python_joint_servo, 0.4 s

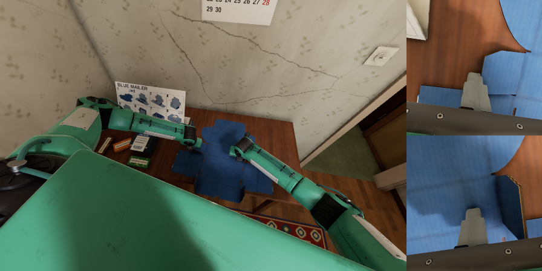R joints 41 11 -76 71 31 -67 55, 579 5 17, 26 3 -96, 14 -99 0, 0. L joints 56 43 -102 92 41 -54 79, 538 267 28, 26 5 -96, 15 -99 -1, 0. Torso joints 827. Base. Head 22 55. Camera 110 36 830, 54 21 -82, 37 -93 1
right.servo_j([0.716, 0.192, -1.329, 1.234, 0.540, -1.178, 0.957])
right.gripper.move(0.000)
left.servo_j([0.971, 0.753, -1.775, 1.601, 0.722, -0.950, 1.377])
left.gripper.move(0.000)
torso.move(0.827)
base.move(0.000, 0.000, 0.000)
head.move(0.382, 0.959)

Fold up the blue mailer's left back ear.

right.servo_j([0.710, 0.187, -1.332, 1.212, 0.542, -1.161, 0.951])
left.servo_j([1.022, 0.742, -1.772, 1.668, 0.751, -1.009, 1.400])
torso.move(0.826)
